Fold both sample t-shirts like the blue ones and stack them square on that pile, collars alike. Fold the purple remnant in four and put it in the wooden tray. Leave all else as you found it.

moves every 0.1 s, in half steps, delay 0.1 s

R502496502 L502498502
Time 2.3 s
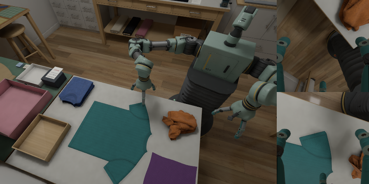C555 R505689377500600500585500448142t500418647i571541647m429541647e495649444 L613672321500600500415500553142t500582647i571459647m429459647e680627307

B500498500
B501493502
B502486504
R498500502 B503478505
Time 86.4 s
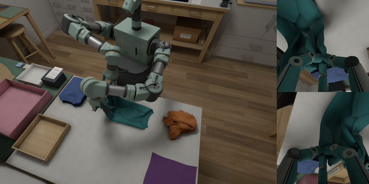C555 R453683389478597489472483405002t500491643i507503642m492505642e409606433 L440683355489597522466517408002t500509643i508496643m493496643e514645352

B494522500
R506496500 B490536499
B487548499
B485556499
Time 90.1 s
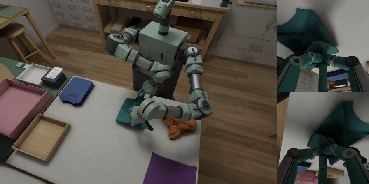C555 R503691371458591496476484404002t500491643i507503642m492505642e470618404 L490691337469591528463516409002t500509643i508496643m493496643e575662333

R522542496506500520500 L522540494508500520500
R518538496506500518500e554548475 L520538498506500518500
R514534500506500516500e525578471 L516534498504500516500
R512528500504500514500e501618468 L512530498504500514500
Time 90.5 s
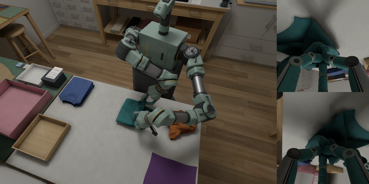C555 R508699369445583500478485404002t500491643i507503642m492505643e483623400 L494699335456583533461515409002t500509643i508496643m493496643e584672335

R508522500502500510500e487622474 L508528498504500512500
R506516498500500506500e492606482 L508526498504500512500
R502508498e496562492 L506516502
Re500534496 L504506502
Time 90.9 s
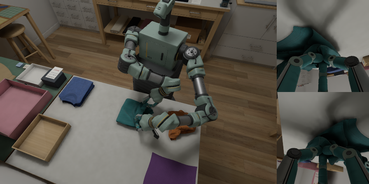C555 R509704369440580502478486403002t500491643i507503642m492505643e482642395 L496705334449579535459514410002t500509643i508496643m493496643e589678336

R500498502500498502500
hold
L500498504
hold
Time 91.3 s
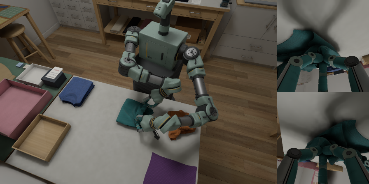C555 R510705368439579502479486403002t500491643i507503642m492505643e482645395 L497706334448578535459514410002t500509643i508496643m493496643e591680337

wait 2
R498500506498500496500 L500502506498500496500
R498504508496500492500 L502504510496500494500
R498508508496500490500e478508502 L502508514496500490500
R498508508496500490500 L502506516496500490500
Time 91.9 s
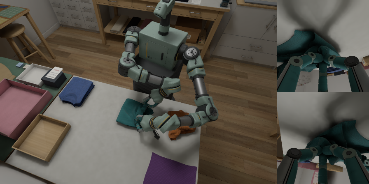C555 R510705369440580501479486403002t500491643i507503642m492505643e481646395 L497707335449579535459514410002t500509643i508496643m493496643e590679337

R500504506
R500500506500500496500t500521486i474486479m527484478 L500500508t500479486i473515477m527515477
Rt500520487i475487480m526485479 Lt500480487i475514479m525514479
Rt500517490i478488484m523487483 Lt500483490i478512483m522513483
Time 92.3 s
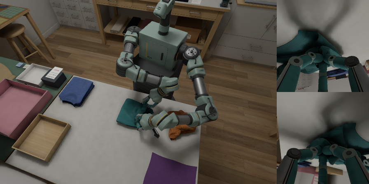C555 R510707369444583500479485403002t500491643i507503642m492505643e478646395 L497708336453582533460514409002t500509643i508496643m493496643e590679337

Rt500512493i484492490m517491489 Lt500488493i484509489m516509489
Rt500510494i487493492m514492491 Lt500490495i486507491m514508491
Rt500506497i491496496m509495495 Lt500494497i491504495m509505495
Rt500498501i501502501m500500501 Lt500502500i500499500m500499500
Rt500493502i507506503m493504503 Lt500507502i507495503m493496503
Rt500492502i508506503m492505503 Lt500508503i508494504m492495504
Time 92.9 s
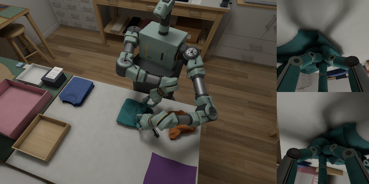C555 R510707370444583500478486403004t500489644i508503643m491505644e478646395 L497708337453581534460514409004t500511644i509496643m492496643e590679337

Rt500494502i508505503 Li507495503m492495503
Rt500495501i506503501m495504501 Lt500505501i505497501m494497501
Lm497498500
Rm498501500
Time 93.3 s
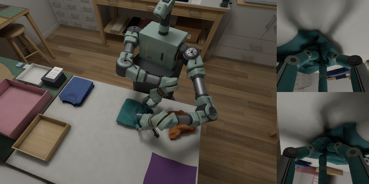C555 R510707370444583500478486403022t500481647i517510646m484509646e478646395 L497708337453581534460514409022t500519647i517491647m483490647e590679337

hold
Rt500498500i502501500m498501500 Lt500503500i502498500m498499500
Rm498501500
Rt500498500 Li502499500m498499500
hold
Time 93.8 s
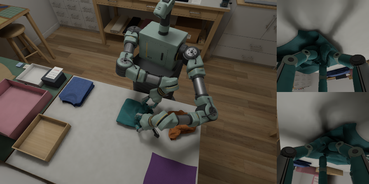C555 R510707370444583500478486403030t500477647i520511646m480511646e478646395 L497708337453581534460514409030t500523647i520488646m480489647e590679337

Rt500497500i503502500m497502500 Lt500503500i503499500m497498500
hold
Lt500502500
hold
R500496502t500499500 L500496502500500498500t500501500i501499500m499499500
R500488502498500496500m499500500 L500488502498500494500
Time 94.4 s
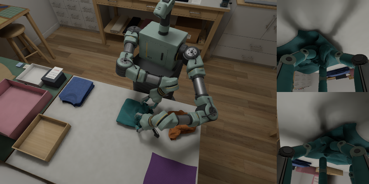C555 R510707370444583500478486403036t500474647i523513646m478513646e478646395 L497708337453581534460514409036t500526647i522487647m478487647e590679337

R498480502496500490500t500498500i502501500m498501500 L500480502496500490500t500502500i502499500m498499500
R496470504494500486500e470486507 L500470504496500486500
R496466504494500482500t500498500i502501500m498501500e466480509 L498464504494500484500t500502500i502499500m498499500
R498462504494500482500 L498462504494500482500
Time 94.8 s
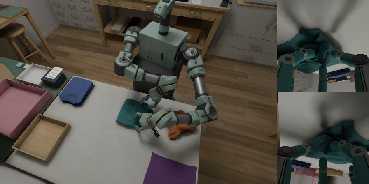C555 R510704369448585499478485404039t500473647i524514646m476514647e475645396 L498706336457584532461515409039t500528647i524486647m476486647e588675336

R498462504494500480500t500498500i502501500m498501500 L500462502494500480500t500502500i502499500m498499500
R498464504494500482500 L500464504494500482500
R496470504496500486500e474488509 L500470504496500486500
R498480504498500492500e484490506 L500480504496500490500
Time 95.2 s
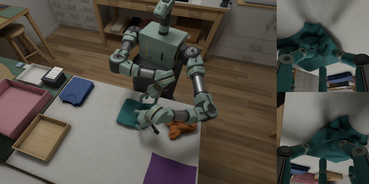C555 R509698370458591495476484404043t500471647i526515646m474515647e469641398 L498700336467590529462516409043t500530647i526485647m474485647e583667334

Re496494502
hold
L500498502
hold
